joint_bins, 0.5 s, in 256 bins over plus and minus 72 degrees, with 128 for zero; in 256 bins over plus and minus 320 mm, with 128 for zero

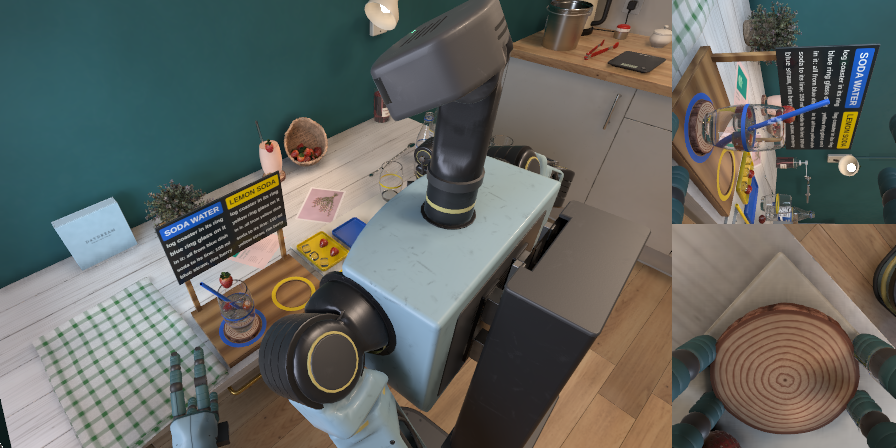R joints -21 58 13 103 -122 86 55, 351 -475 24, 0 0 -100, -63 78 0, 72, tips 19 -43 131, 19 45 131, -19 45 131, -19 -43 131. L joints -42 -10 46 128 109 -72 90, 312 308 167, 86 -51 -7, 3 -8 100, 112, tips 19 66 131, 19 -66 131, -19 -66 131, -19 66 131. Torso joints 709. Base. Camera -126 384 823, 53 -54 -65, -73 -68 -4

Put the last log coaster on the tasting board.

126 129 131 157 130 143 145 130 128 128 128 128 128 128 128 128 128 128 128 128 128 128 128 128 128 128 128 255 128 128 128 128 128 128 128 128 128 128 128 128 128 128 128 128
